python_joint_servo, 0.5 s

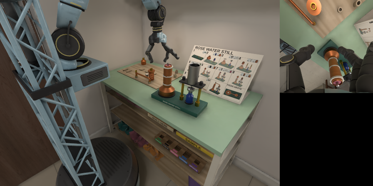R joints 23 23 12 125 -13 32 49, 569 -127 967, 2 -4 -100, 64 -76 5, 68, tips 0 -46 176, 30 121 160, 0 45 179, -30 124 157. Torso joints 520. Base. Camera -203 -708 1285, 60 61 -52, 69 -73 -5
arm.servo_j([0.410, 0.394, 0.214, 2.178, -0.226, 0.560, 0.849])
arm.gripper.move(0.068)
arm.move_thumb(0.000, -0.046, 0.176)
arm.move_index(0.030, 0.121, 0.160)
arm.move_middle(0.000, 0.045, 0.179)
arm.move_ring(-0.030, 0.124, 0.157)
torso.move(0.520)
base.move(0.000, 0.000, 0.000)

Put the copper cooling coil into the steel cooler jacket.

arm.servo_j([0.243, 0.533, 0.221, 2.089, -0.257, 0.531, 1.044])
arm.gripper.move(0.069)
arm.move_thumb(0.000, -0.047, 0.176)
arm.move_index(0.030, 0.123, 0.158)
